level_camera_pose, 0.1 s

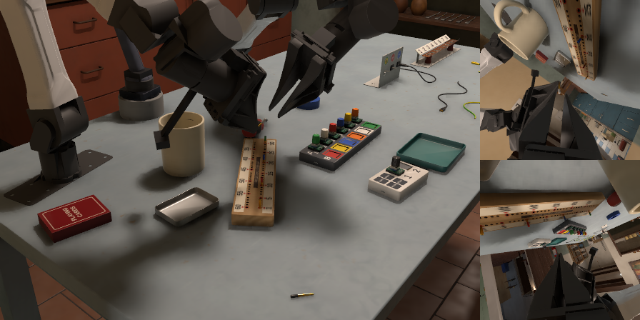R 17 330 745, 72 55 43, -38 -20 90, 2. L 63 309 775, -69 48 -54, 73 42 -55, 17. Camera 441, 0 46 89, 100 0 0
R504582436572555543462480590002 L516577444431548446573542445017

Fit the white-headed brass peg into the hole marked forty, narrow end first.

R504582437572554544459482590001 L515578442426541446568543440017
